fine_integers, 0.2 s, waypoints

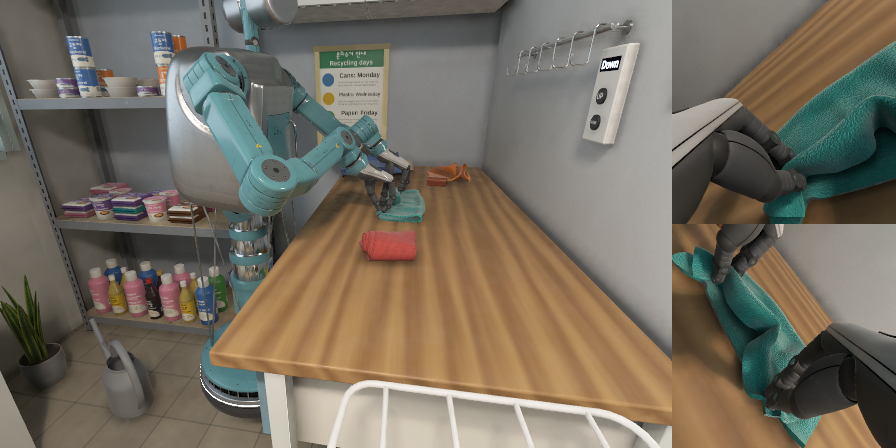R 447 -79 860, 11 4 -99, 93 35 11, 0, tips 14 41 125, 21 46 124, 6 50 126. L 490 87 864, 3 0 -100, -99 -16 -3, 1, tips 16 -34 125, 22 -50 126, 7 -50 126. Base. Camera 485 -1011 1163, -17 92 -36, 98 17 -2
44656,-7918,85990,17509,25275,1439,0,1394,4126,12481,2116,4597,12418,577,5010,12579,49013,8710,86434,-23716,20244,-339,98,1614,-3431,12545,2198,-5029,12564,678,-5029,12598,0,0,0

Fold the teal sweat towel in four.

44787,-8125,86538,17293,25579,1233,0,1960,7840,10444,1793,2435,11160,480,3666,11842,49020,8607,87134,-23684,20395,-268,0,1995,-7415,10563,1762,-2474,11275,472,-3687,11833,5,-27,0
